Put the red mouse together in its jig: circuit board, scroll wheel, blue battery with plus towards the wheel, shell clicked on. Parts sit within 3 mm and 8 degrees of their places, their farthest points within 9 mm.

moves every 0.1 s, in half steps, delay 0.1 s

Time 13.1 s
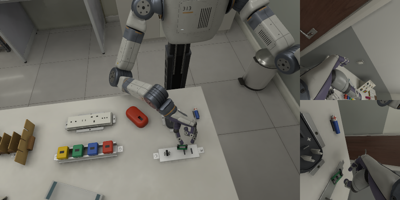C556 R530671323507569428600500510014t515527623i516567624m506545564r490542558l479541552e456675407 L598568324403498475478461589096t515512623i521394624m504394625r487393622l472396602e641637389

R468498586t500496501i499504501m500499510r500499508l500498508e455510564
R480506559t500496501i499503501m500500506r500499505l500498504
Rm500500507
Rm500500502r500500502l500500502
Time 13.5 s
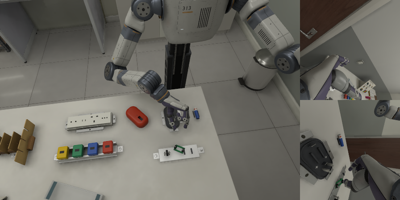C556 R526671336507569428600500510018t515524624i515570625m506544571r490541563l478539557e450676416 L598567325403498475478461590096t515512623i521394624m504394625r487393622l472396602e641637389

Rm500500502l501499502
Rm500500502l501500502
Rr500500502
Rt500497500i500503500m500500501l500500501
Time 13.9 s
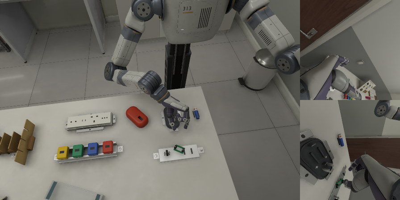C556 R526672335507569428600500510018t515524624i515570625m506544574r490541565l479539559e450676416 L598568324403498475478461589096t515512623i521394624m504394625r487393622l472396602e641637389

R499496494501506497500t500492500i500508500
R499494485501514493500t500492500
R500492467500532487500i500505500
R500494449498550479500
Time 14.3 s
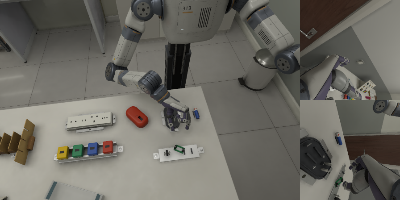C556 R525671332503569428600495499029t515516624i515578625m506544574r490540566l478539560e453678416 L598568324403498475478461589096t515512623i521394624m504394625r487393622l472396602e641637389

R502502439497562475500
R503510437496566473500e610548520
R502514448496554478500e602540522
R500514464496536487500
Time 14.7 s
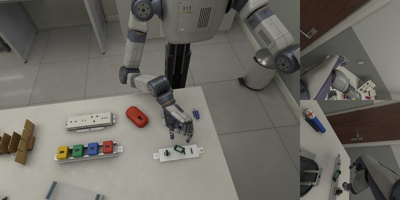C556 R525672320485569429589477459030t515515624i515578625m506544574r490540566l478539560e472686419 L598568324403498475478461589096t515512623i521394624m504394625r487393622l472396602e641637389

R498512481497520493500
hold
hold
R500500500
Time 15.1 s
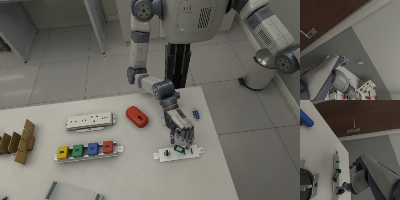C556 R524673317481569430584474452030t515515624i515578625m506544574r490540566l478539560e477688421 L598567324403498475478461589096t515512623i521394624m504394625r487393622l472396602e641637389

hold
hold
hold
hold
R500504500
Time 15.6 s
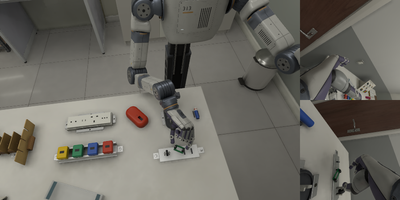C556 R525673317481569430584474452030t515515624i515578625m506544574r490541566l478539560e477688421 L598567324403498475478461589096t515512623i521394624m504394625r487393622l472396602e641637389

R501510502
R503520501498500501500
R503526501
R501528502498502501500
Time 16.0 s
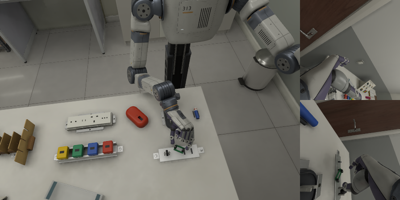C556 R525677317481568429584474452030t515515624i515578625m506544574r490541566l478539560e477689423 L598568324403498475478461589096t515512623i521394624m504394625r487393622l472396602e641637389

R501526502
R501524502
R500518500
R500512500
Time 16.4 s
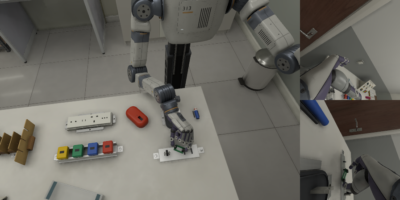C556 R525681318480568429584474452030t515515624i515578625m506544574r490541566l478539560e477689426 L598567324403498475478461589096t515512623i521394624m504394625r487393622l472396602e641637389

R500506500
hold
R500502500
hold
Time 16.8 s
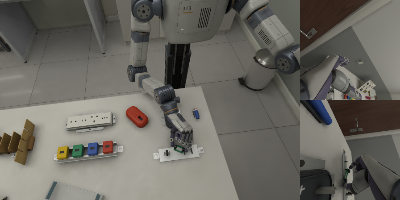C556 R525682318480568429584474452030t515515624i515578625m506544574r490541566l478539560e477690426 L598567324403498475478461589096t515512623i521394624m504394625r487393622l472396602e641637389

R500500500
hold
Rt500505500i500495500
hold
Rt500505500i500495500
Rt500504500i500495500
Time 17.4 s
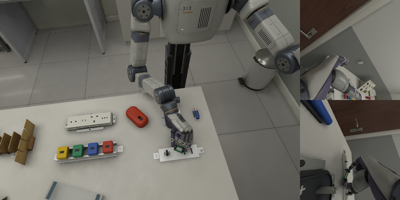C556 R525682318480568429584474452025t515519624i515574625m506544574r490541566l478539560e477690426 L598567324403498475478461589096t515512623i521394624m504394625r487393622l472396602e641637389

Rt500501500i500498500
Rt500506499i500494499m500500497r500500498l500501498
Ri501493499r500500497l501500497
Rt501508499i501492499m500500497r500500497l501501497
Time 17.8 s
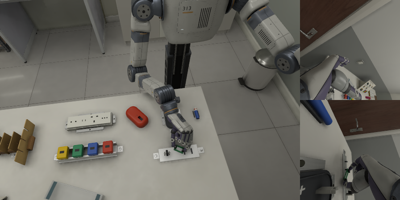C556 R525682318480568429584474452023t515520624i515573625m506544573r490541565l478539559e477690426 L598567324403498475478461589096t515512623i521394624m504394625r487393622l472396602e641637389

Rm500500497r500500497l501501497
Rm500500497r500500497
Rt500508499m500500497r500500497l500500498
Rm500500497r500500497l500500498
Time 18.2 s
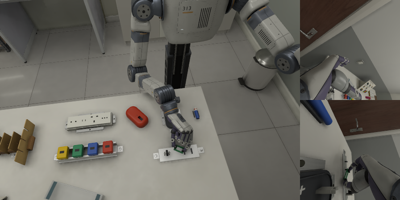C556 R525682318480568429584474452023t515520624i515573626m506544569r490541561l479540555e477690426 L598567324403498475478461589096t515512623i521394624m504394625r487393622l472396602e641637389

R500496500
R500488500m500500497r500501498l500501498
R500476500
R498466505501496502500
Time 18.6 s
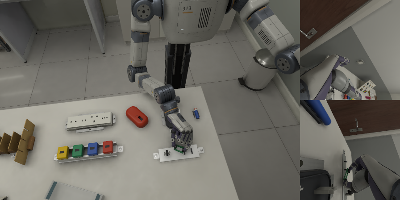C556 R525681318480568429584474452023t515521624i515573626m506544565r490541559l478541553e477689425 L598567324403498475478461589096t515512623i521394624m504394625r487393622l472396602e641637389

R496458520503488505500m500501499r500501499
R493456537502480508500
R488464557504468513500e431480495
R485476574506458517500
